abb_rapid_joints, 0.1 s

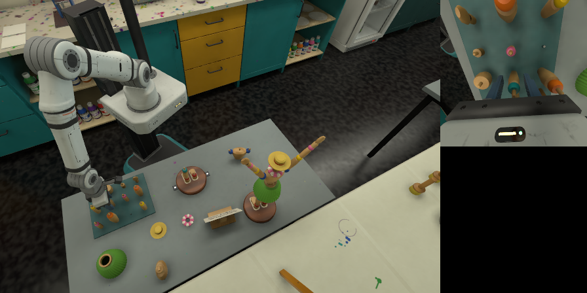R joints 63 43 115 1 22 53, 279 -421 769, 0 0 -100, 90 -44 0, 44. Torso joints 487. Base. Camera 843 -414 1662, -35 46 -82, 79 61 1
MoveAbsJ [62.6,43.4,114.8,0.8,21.8,52.9], vmax, fine, tool0;
g_MoveTo 44.0;
Set_torso [486.6];
Set_base [0.0,0.0,0.0];

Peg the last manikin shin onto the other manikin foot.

g_MoveTo 4.0;
Set_base [-0.2,0.0,0.0];
